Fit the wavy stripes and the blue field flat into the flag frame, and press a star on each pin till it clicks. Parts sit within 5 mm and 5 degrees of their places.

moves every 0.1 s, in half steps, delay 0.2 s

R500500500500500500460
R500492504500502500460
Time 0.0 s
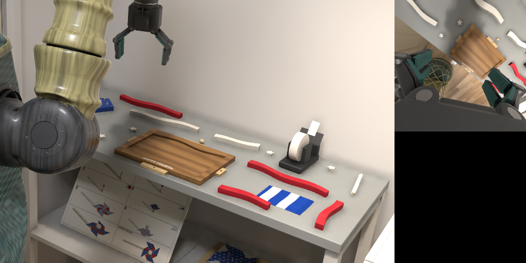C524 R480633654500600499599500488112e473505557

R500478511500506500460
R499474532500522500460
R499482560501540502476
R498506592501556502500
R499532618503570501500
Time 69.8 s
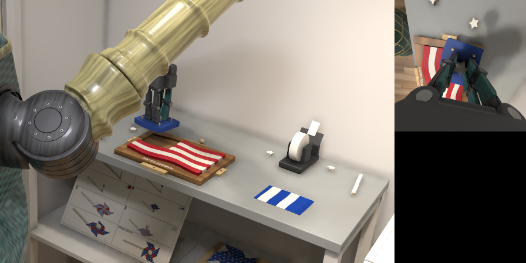C524 R494676665500600499559501581024e535551577

R502524495
R499514498
hold
hold
hold
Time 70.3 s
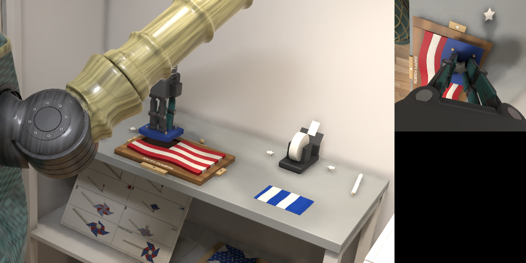C524 R496680662500600499550501587024e540553575

hold
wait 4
R502514499501500502500
R504528499
R504528499
R499516498
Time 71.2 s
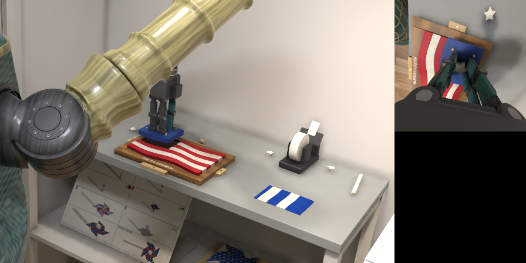C524 R496682662500600499550501587024e540554575

R498506494
R499502492
R500506494
R501510497
R500512500
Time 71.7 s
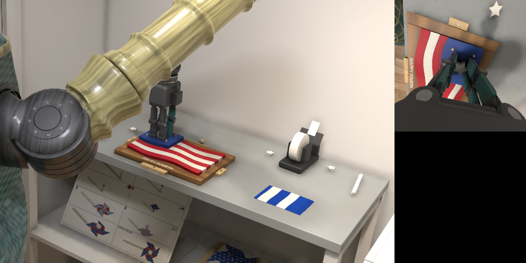C524 R497686661500600499550501587024e540556576

R500512500500502500510
R500508500500502500509
R498502501500500500500
hold
hold
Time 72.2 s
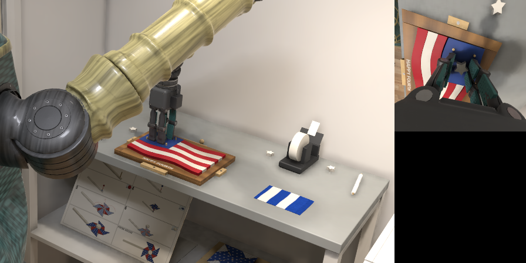C524 R497688661499600499551501586033e540556577

hold
R500488500e508502493
R498474501e508496488
R491466510500498500500e499490492
R478466521500496500512
R459478543500494500500
R440492563500492500500
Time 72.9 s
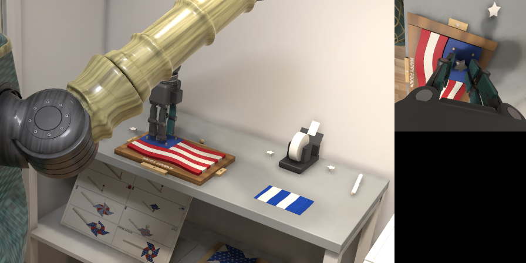C524 R496684662499600500550501587033e540555576

R433500572500492500500
R432500570502492499500e448520560
R451504551502492499500
R471508530
R488514513
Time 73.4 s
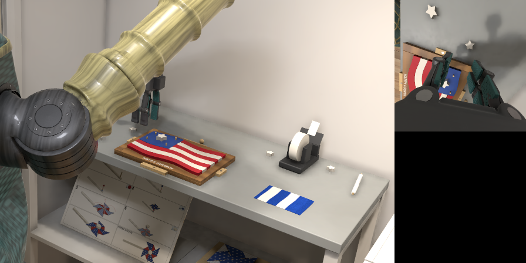C524 R481681678500600499544501590045e528558589

R497518503
hold
hold
hold
hold
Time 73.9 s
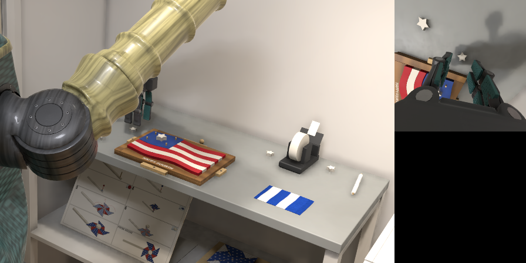C524 R478685682500600500542501591045e525560593

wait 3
R497518499
R497534499500502500500
R497542499
R498538501
R499526498
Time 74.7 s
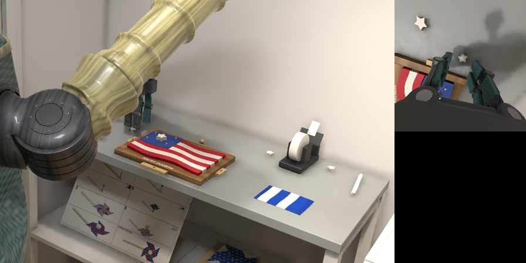C524 R477688682500600500543500590045e524562595

R498514501500500500460
R498506501500500500460e503506503
R499502498500500500460e504504500
R499502498e502502499
R499500498e500502500
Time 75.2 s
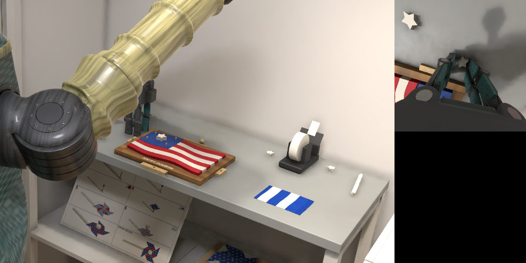C524 R477694682500600500543500590032e523565597

R499492498e501496497
R500478500e504490492
R507448495500496500500e512476476
R519426489500490500500e524468461
R542426476500480500500e545472444
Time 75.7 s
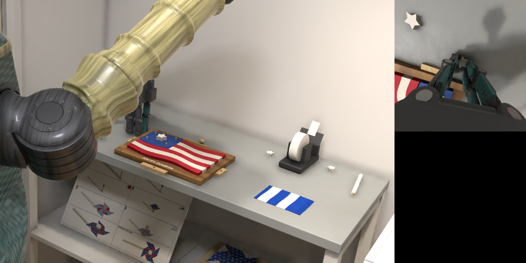C524 R478692682500600500543501590022e524564596

R567444462500468500500e565486435
R591472451500458500500e581504427
R601490445498452501500e587516425
R595500447497454499500e578522430
R577500456499462498500e561520441
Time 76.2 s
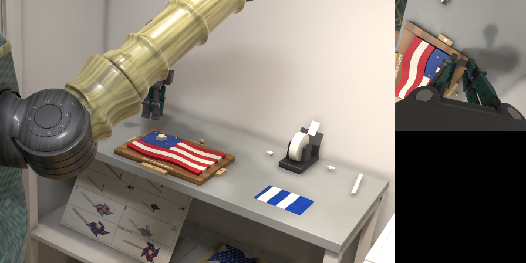C524 R491677674500600500521500598022e538559581

R551502470499474498500
R528502483499486498500
R511508494499494498500
R502514499
hold
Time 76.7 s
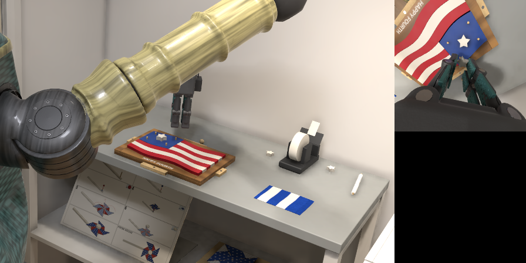C524 R510677664500600500491500600022e553563567

hold
hold
hold
R498500501
hold
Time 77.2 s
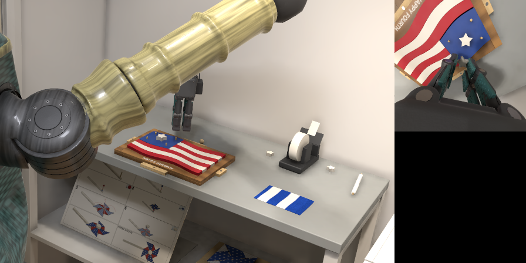C524 R510679664500600500491500600022e553564567

hold
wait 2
R499508498500502500500
R501516497500504500500
R501524497
R502526499
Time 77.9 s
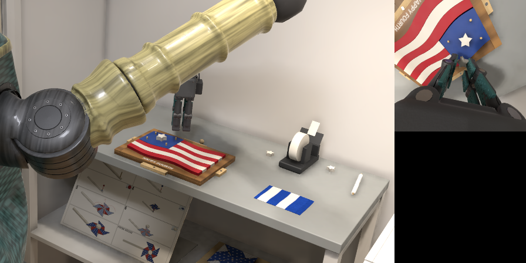C524 R510679664500600500491500600022e552564568

R501524497
R499518498
R499514498
R498510501
R498508501
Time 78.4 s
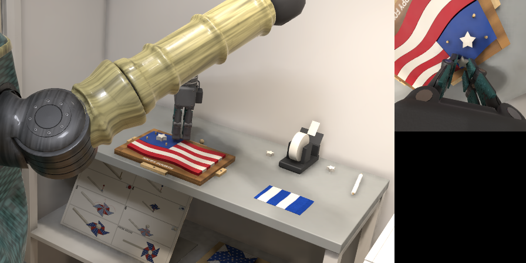C524 R511686664500600500492500600022e552566570

R500510500
R500506500e504508500
hold
hold
hold
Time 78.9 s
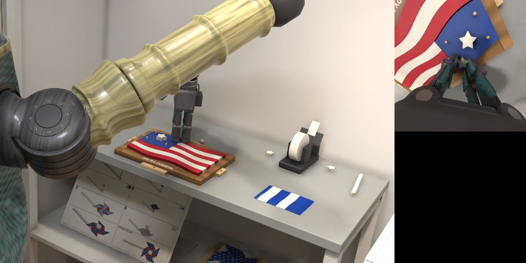C524 R511688664500600500492500600022e552567570

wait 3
R499506498
R499510498
R499514498
R500518500
R500520500
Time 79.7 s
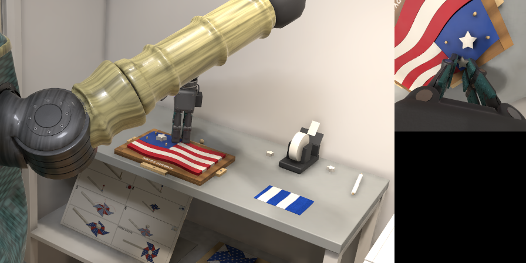C524 R511688664500600500492500600022e553567570

R500522500
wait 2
R500516500
R499508498
R499502498
R500496500
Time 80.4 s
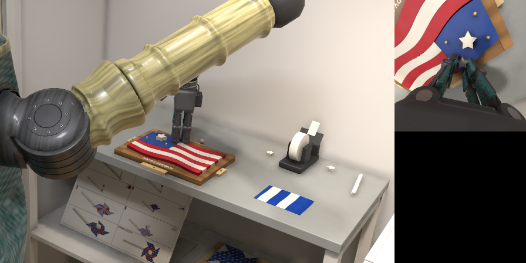C524 R511688664500600500492500600022e553567571

R500494500
hold
R499496498
hold
hold
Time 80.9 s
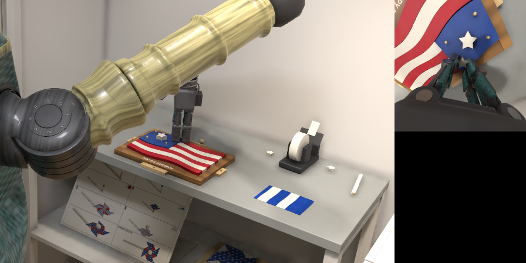C524 R511688664500600500492500600022e552567570

hold
hold
R500504500
R500510500500500500510
R500508500500500500506
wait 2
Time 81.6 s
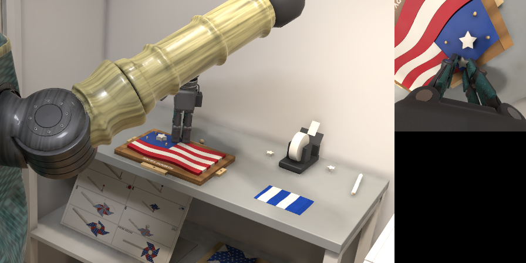C524 R511688664500600500492500600028e552567570

R499504498
R499492498
R497480499500502500500
R487466500500506500500e499488492
R472462500500510500517
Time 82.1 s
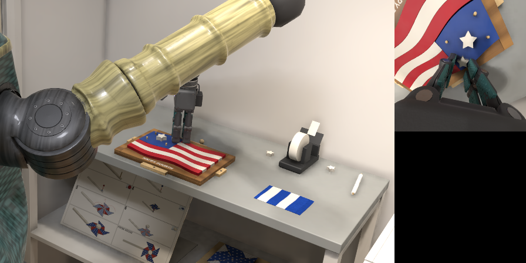C524 R511687664500600500493500600028e552567570

R442474500500520500500
R415490500500532500500
R389498501500542500500e435464548
R375498502500548500500e422464555
R370498500498552501500e411462559
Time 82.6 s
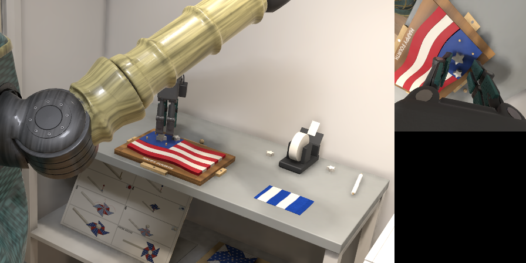C524 R497681664500600500512500599045e547560573

R372498501498552501500e406462557
R383500501500546500500e411466548
R402502501501538502500
R434504499501526502500
R462508501501514502500
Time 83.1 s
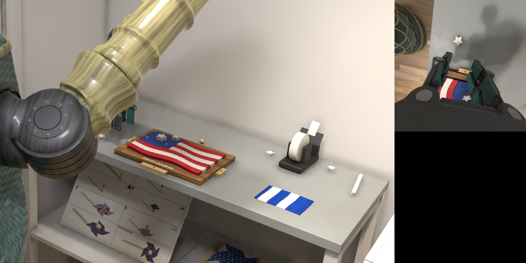C524 R464682664501600500554500584045e523550587

R485512499500506500500
R496516500500502500500
R500512500
hold
hold
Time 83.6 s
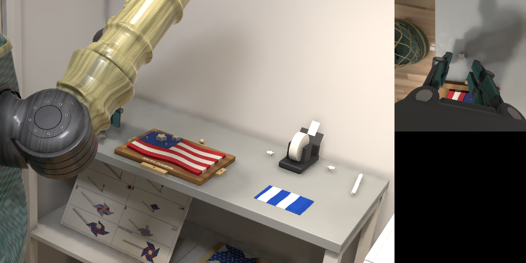C524 R456685664500600500562500578045e513548592

hold
hold
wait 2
R500516500500502500500
R502532499
R502540499e500522517
